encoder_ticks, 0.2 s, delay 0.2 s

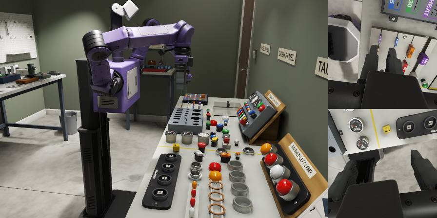R joints 168 51 32 103 -9 -117 70, 430 -311 304, 0 0 -100, 0 -100 0, 94. L joints 164 5 -29 122 17 -48 70, 379 423 108, 0 2 -100, 100 0 0, 18. Torso joints 710. Base. Camera 535 -1384 520, -16 94 -29, 99 17 1
3965,2623,2417,3220,1944,716,2842,94,3919,2106,1712,3436,2236,1499,2846,18,710,0,0,2048

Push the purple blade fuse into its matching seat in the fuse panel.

3965,2623,2417,3221,1943,716,2842,94,3904,2118,1717,3450,2233,1528,2834,18,710,0,0,2048
